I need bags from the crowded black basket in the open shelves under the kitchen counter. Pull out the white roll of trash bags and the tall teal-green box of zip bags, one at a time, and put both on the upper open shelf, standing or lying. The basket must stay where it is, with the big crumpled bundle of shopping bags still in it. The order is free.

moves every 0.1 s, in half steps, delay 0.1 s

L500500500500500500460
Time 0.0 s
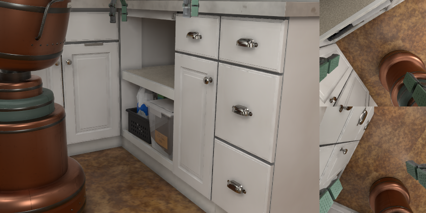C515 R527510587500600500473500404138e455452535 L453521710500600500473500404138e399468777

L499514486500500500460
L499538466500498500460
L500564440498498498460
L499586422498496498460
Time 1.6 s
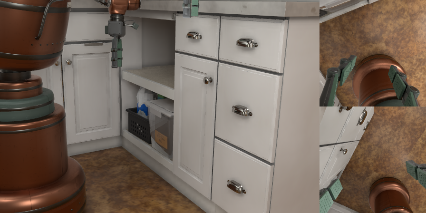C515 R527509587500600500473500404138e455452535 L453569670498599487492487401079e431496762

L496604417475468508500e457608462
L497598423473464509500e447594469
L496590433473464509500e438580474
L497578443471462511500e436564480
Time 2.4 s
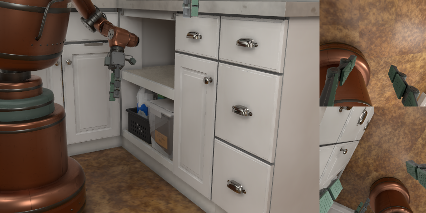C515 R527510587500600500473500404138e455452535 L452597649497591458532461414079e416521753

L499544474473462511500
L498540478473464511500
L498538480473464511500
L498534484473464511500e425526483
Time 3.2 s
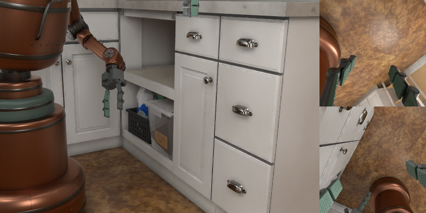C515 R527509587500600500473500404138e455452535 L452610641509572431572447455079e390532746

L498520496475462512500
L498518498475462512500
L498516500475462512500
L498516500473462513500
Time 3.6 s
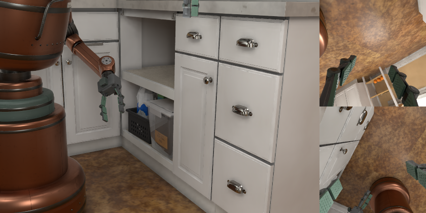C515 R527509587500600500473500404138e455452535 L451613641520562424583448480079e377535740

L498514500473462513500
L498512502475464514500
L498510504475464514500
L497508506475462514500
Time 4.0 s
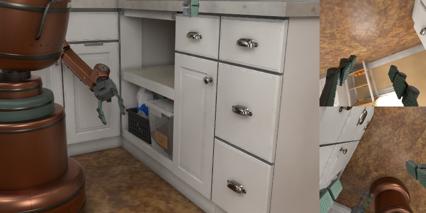C515 R527509587500600500473500404138e455452535 L451616641532551420589454507079e364539730

L497508506475462514500
L497508506475462514500
L497506508475462514500
L497504510475462514500
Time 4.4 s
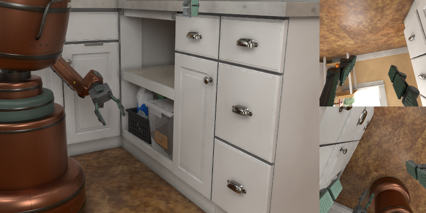C515 R527509587500600500473500404138e455452535 L451617642546542422588465533079e352540717

L497502512475462514500
L499502510475462514500
L499502512477464514500
L499500508483474510500
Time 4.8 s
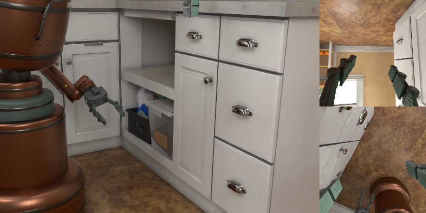C515 R527509587500600500473500404138e455452535 L451617644560535428580479556079e344540704

hold
L500500502498496502500
L500500500
hold
hold
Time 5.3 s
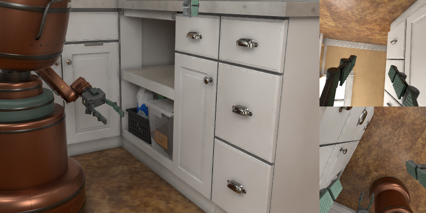C515 R527509587500600500473500404138e455452535 L450618645563534430577483561079e342540701

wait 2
L502500502498498502500
L509498513493492505500
L518494526487486511500
L526492545480476516500
L534490562470466523500
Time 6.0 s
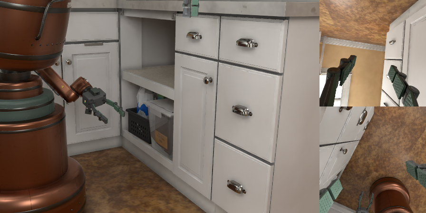C515 R527509587500600500473500404138e455452535 L452617647565533432575489566079e342540701

L541490578461458528500e497498506
L547488595451450533500e499496512
L549490613442444539500e498496516
L548490629432436542500e497496512
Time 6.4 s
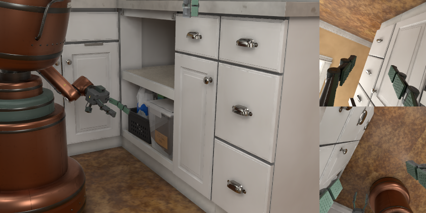C515 R527510587500600500473500404138e455452535 L458616659574530440559513580079e342540702

L545494641424432543500e495494510
L538496650414426542500e495494508
L529502659406424539500e495494508
L519506663398422536500e495494510
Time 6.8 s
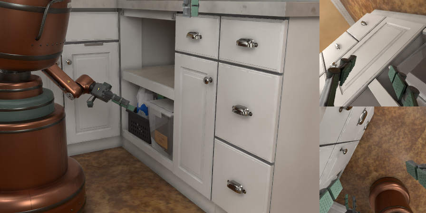C515 R527509587500600500473500404138e455452535 L467614685588528461512565575079e342539706

L510512664394420534500e495494510
L501516659389420530500e495494510
L491520652385422525500
L482524641384424519500
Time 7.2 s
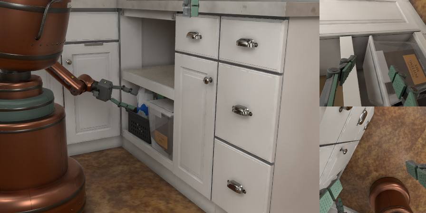C515 R527509587500600500473500404138e455452535 L468616713595528486474595517079e342537709

L478526628384426515500
L473528612389428509500e495494506
L473528598393432506500e495494508
L472526582399436502500e495494508
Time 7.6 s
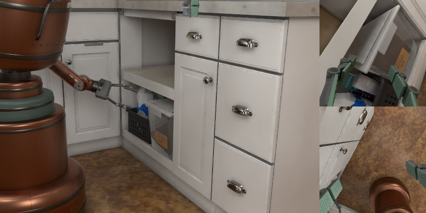C515 R527509587500600500473500404138e455452535 L464621734594533506476579443079e341536711

L473524568406442499500
L477522554414448498500
L478520544424454497500
L483514534436460496500
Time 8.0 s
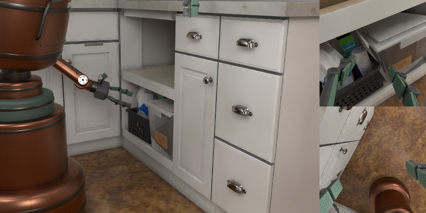C515 R527509587500600500473500404138e455452535 L460625746590539517503535406079e341535713

L486512525448468495500
L490508517460476496500
L493506511472484497500
L497502506484490498500
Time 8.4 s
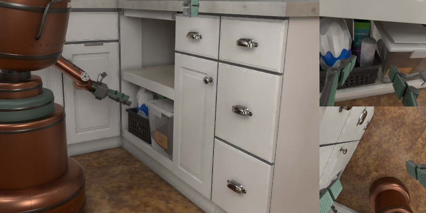C515 R527509587500600500473500404138e455452535 L457627750588542521521505402079e341535713

L498500504
hold
hold
hold
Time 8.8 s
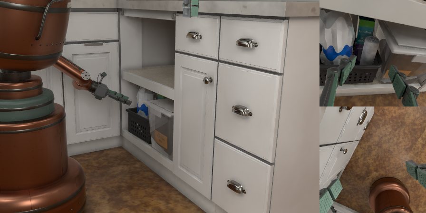C515 R527509587500600500473500404138e455452535 L457627751588543522525500403079e340535712

L525516506500500498492e529512515
L553530515e558526526
L580542524e588532543
L589546531500504500500e601528554
L587542534500508502500e608516569
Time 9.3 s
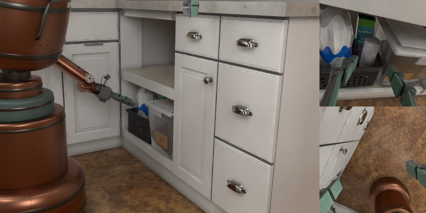C515 R527510587500600500473500404138e455452535 L464631753588542522525500403071e348538716

L581538538500514504500e609504577
L579534540499516506500e611492579
L577530539499518508500
L575530531499514506500
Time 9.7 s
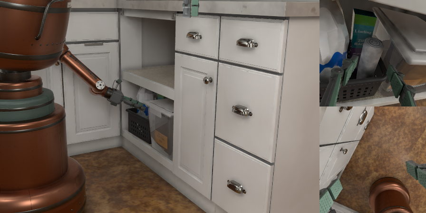C515 R527509587500600500473500404138e455452535 L480639760589543515517500401071e372539733

L572532523
L565532512
L555526509
L538518506
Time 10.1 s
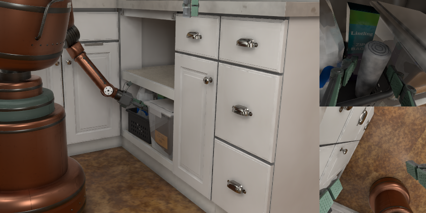C515 R527509587500600500473500404138e455452535 L492644764589545510512500401071e390541735

hold
hold
hold
hold
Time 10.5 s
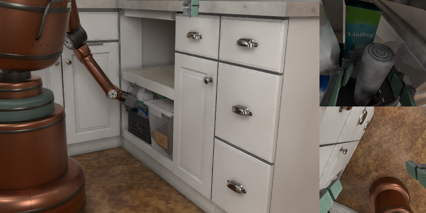C515 R527509587500600500473500404138e455452535 L496646764589545510512500401071e394541734

L500500500500500502477
hold
hold
L498498500
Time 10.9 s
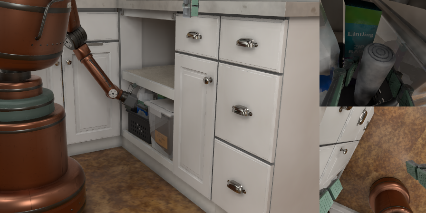C515 R527509587500600500473500404138e455452535 L496646764588546510512500401059e394541734

hold
hold
L498496500502500498500
L492480501505500494500
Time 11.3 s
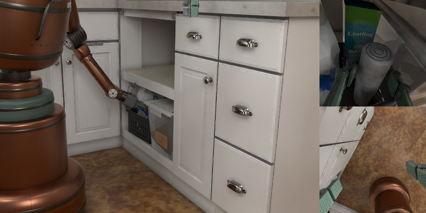C515 R527509587500600500473500404138e455452535 L496646764588546511512500401058e393541734

L482458504509500489500
L470440503514500479500
L458434496519498470500
L453438487524498462500
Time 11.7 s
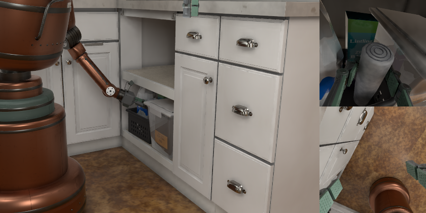C515 R527509587500600500473500404138e455452535 L492640765591539513512505401058e387541734

L450448481526496460500
L450454477528494460500
L448462473528492462500
L447466467530490465500
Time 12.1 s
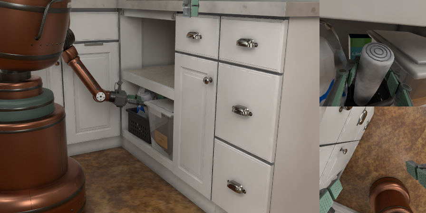C515 R527509587500600500473500404138e455452535 L483630761597512521518519403058e379544726

L445466465527488466500
L447462463525488470500
L449456463520488476500
L456448460514488483500
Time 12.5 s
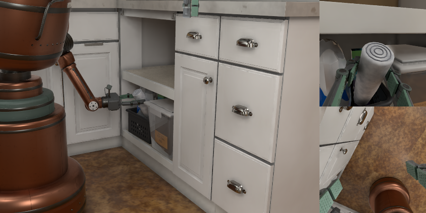C515 R527509587500600500473500404138e455452535 L474624755596492528529529409058e378549717

L456440458507490489500
L458434456496490498500
L462426458489488507500e359462466
L466424461478488516500e350454449
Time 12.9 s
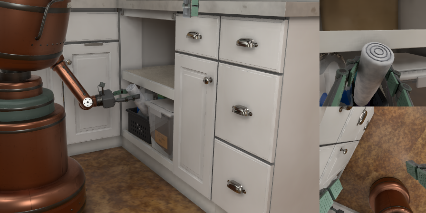C515 R527509587500600500473500404138e455452535 L467614747593490534536528411058e359545713

L470424461472488521500e358450430
L473428463468490521500e377452416
L479434466468490519500e405462400
L486450475477494512500
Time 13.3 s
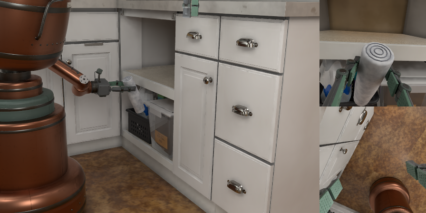C515 R527510587500600500473500404138e455452535 L462603741590510541539517410058e337537698

L493470485
hold
hold
hold
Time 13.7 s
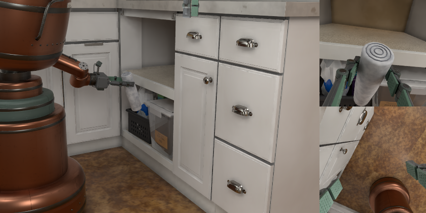C515 R527509587500600500473500404138e455452535 L461599739590515542540513409058e333535693

hold
L495470510494508503500
L490440517487514505500
L485406529481522508500
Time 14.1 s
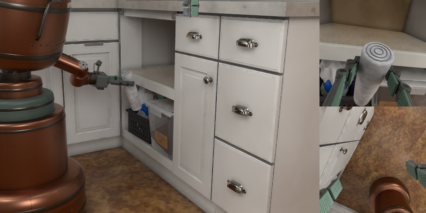C515 R527510587500600500473500404138e455452535 L460596741591517538537511408058e330533693

L485390529479524508500
L487380531479526508500
L489376531481526510500
L495374530483524512500
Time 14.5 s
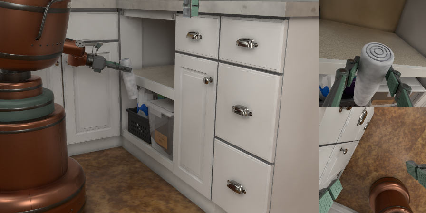C515 R527509587500600500473500404138e455452535 L458577746594527521522500403058e323526691

L503374530486522517500
L521380530488518517500
L541390530492514515500e530514569
L568412527497506512500
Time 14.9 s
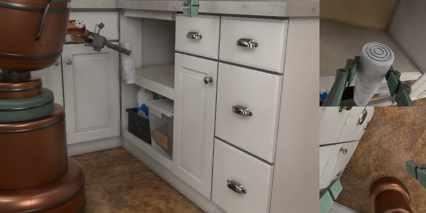C515 R527509587500600500473500404138e455452535 L460556751592538507510494401058e323525700

L592434521501500506500
L613460515506494503500
L626478510508488499500
L632494507508484499500
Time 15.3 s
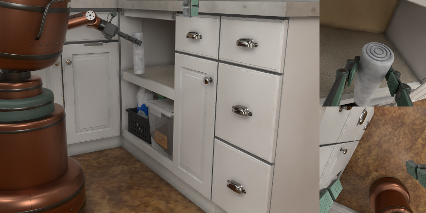C515 R527510587500600500473500404138e455452535 L478548755591542509512496401058e341537707

L633502501506482499500e665592456
L629508494506480501500e668580442
L624512490504478500500
L605518490502480504500
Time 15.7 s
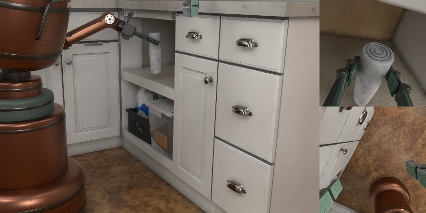C515 R527510587500600500473500404138e455452535 L500549755589541521523500403058e368551700

L585522492499484506500
L553530495
L528532497500496504500
hold
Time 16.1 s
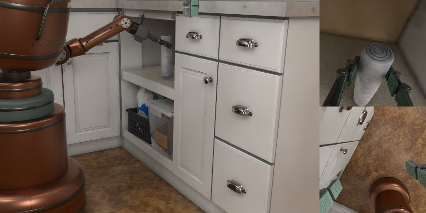C515 R527509587500600500473500404138e455452535 L511553755586544527530500405058e383555694

L502510498500500502500
hold
hold
hold
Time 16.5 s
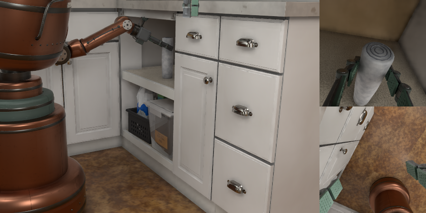C515 R527509587500600500473500404138e455452535 L511554754585545527530500405058e383555694

hold
L500502500500500500524
hold
L500500500
hold
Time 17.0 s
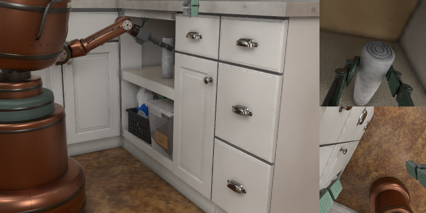C515 R527510587500600500473500404138e455452535 L512555754585545527530500405065e383555694

hold
hold
Le490496517
Le471490549
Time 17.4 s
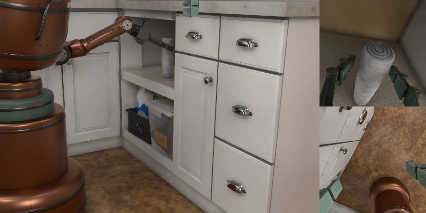C515 R527509587500600500473500404138e455452535 L512555754585545527530500405082e383555694

Le454480578
Le449472596
Le450464602
Le456460602
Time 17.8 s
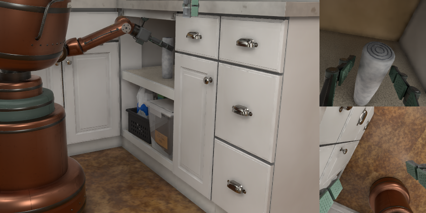C515 R527509587500600500473500404138e455452535 L512555754585545527530500405082e375551708

Le460454603
Le466450601
Le472446600
Le479442596
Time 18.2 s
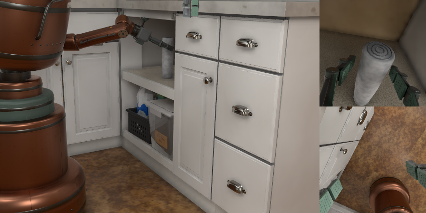C515 R527509587500600500473500404138e455452535 L512555754585545527530500405082e371545721

Le485438595
Le489434591
Le495430590
Le502428587
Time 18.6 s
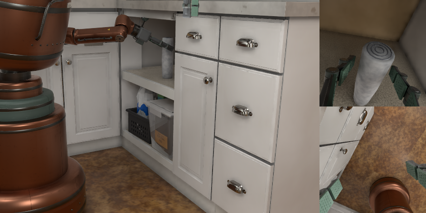C515 R527509587500600500473500404138e455452535 L512555754585545527530500405082e367532740

Le506424583
Le512422580
L500498502500500500500
hold
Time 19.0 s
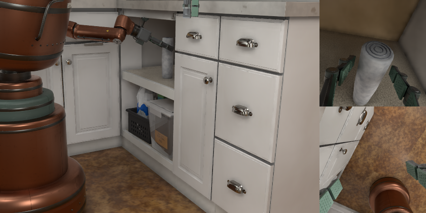C515 R527510587500600500473500404138e455452535 L512555754585545527530500405082e368527747

hold
hold
hold
hold
Le498518480
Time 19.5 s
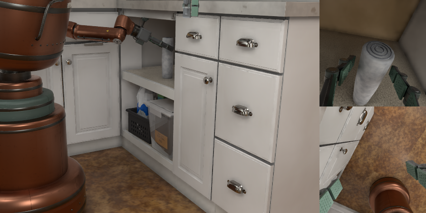C515 R527510587500600500473500404138e455452535 L512555754585545527530500405082e368527747

Le497542449
Le499564424
Le503570408
Le510570400
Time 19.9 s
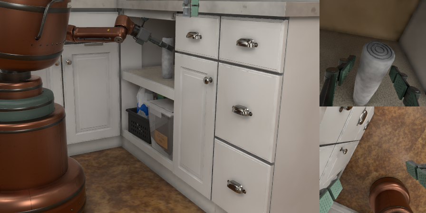C515 R527510587500600500473500404138e455452535 L512555754585545527530500405082e368536736

Le516566397
Le522562394
Le528558392
Le537552389
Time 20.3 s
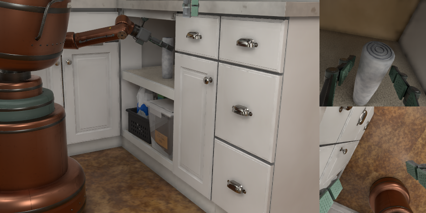C515 R527510587500600500473500404138e455452535 L512555754585545527530500405082e371546719

Le543546392
Le534530419
hold
hold
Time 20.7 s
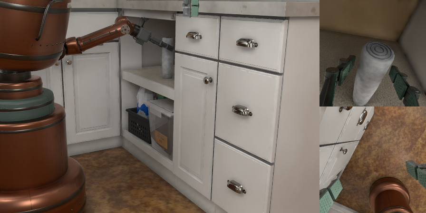C515 R527509587500600500473500404138e455452535 L512555754585545527530500405082e377552705

hold
hold
L496498498
L475498492
L449498485
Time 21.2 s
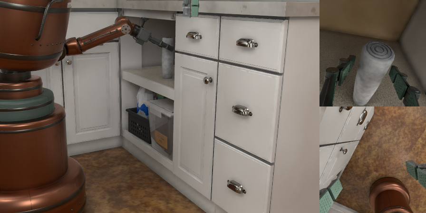C515 R527510587500600500473500404138e455452535 L512555754585545527530500405082e377552705

L424498479
L406500475500502500500
L392512476498508500500
L382522479498512502500
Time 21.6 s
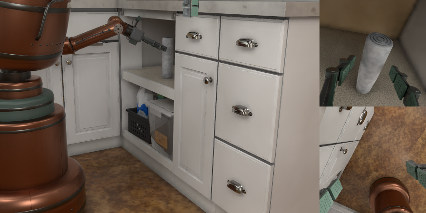C515 R527509587500600500473500404138e455452535 L498555750585545527530500405082e361549699

L377530484496516502500
L377534486496518504500
L381536487496518504500
L393532488496518504500
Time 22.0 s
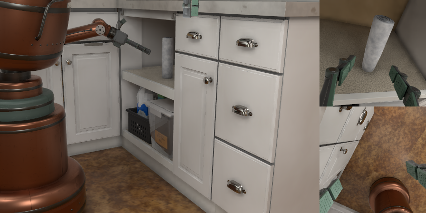C515 R527509587500600500473500404138e455452535 L478560747587546519522499402082e336536702

L425522491
hold
hold
hold
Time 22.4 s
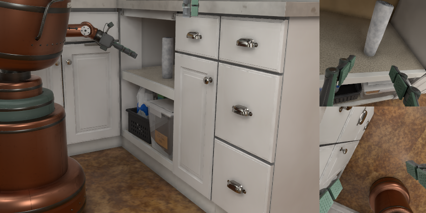C515 R527509587500600500473500404138e455452535 L466563745587548512516497401082e326526705

hold
hold
L502502498500502498500e502504498
L509508489499504494500e504506496
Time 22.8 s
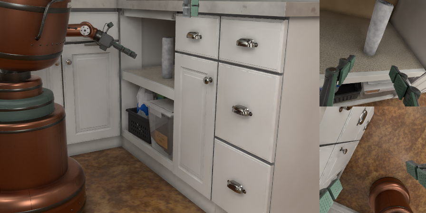C515 R527509587500600500473500404138e455452535 L466564745587548512515497401082e326526705

L518518478497508488500e507508495
L525528468496510480500e508508497
L528538464495508471500e509510495
L527546470495502465500e513514493
